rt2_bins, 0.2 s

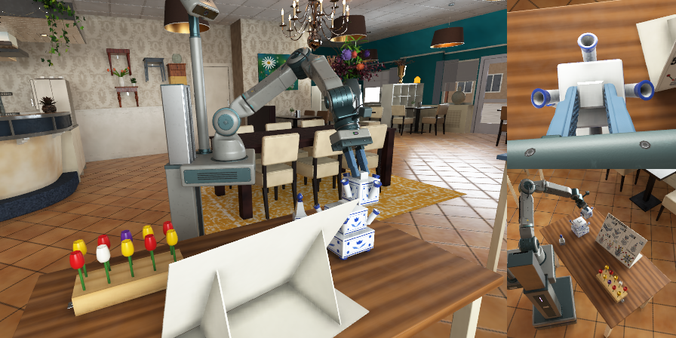R 470 -450 275, 18 -41 -89, -91 -42 2, 26. Base. Camera 184 -1215 487, -2 97 -24, 100 1 -4

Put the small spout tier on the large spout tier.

0 111 158 129 128 127 130 219 128 128 128
